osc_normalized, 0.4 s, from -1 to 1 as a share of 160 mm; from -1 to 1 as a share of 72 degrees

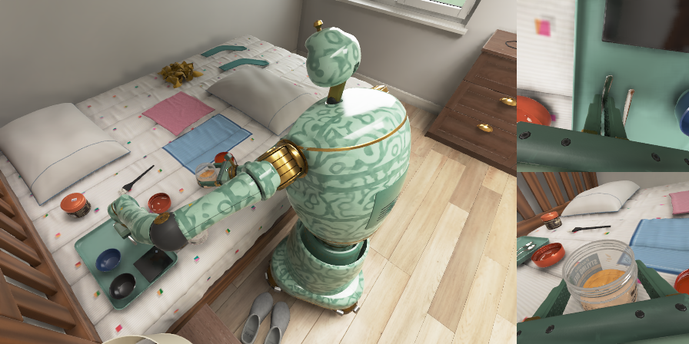R 523 274 49, 74 59 -31, 63 -78 0, 92. L 469 619 19, 16 2 -99, -6 100 1, 7. Base. Camera -158 587 923, 48 -44 -76, -65 -76 2

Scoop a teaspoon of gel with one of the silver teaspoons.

[0.047, -0.052, 0.255, -0.065, -0.073, -0.027, -0.26, 0.020, -0.149, 0.247, -0.006, -0.012, -0.063, 1.00, 0.000, 0.000, 0.000]
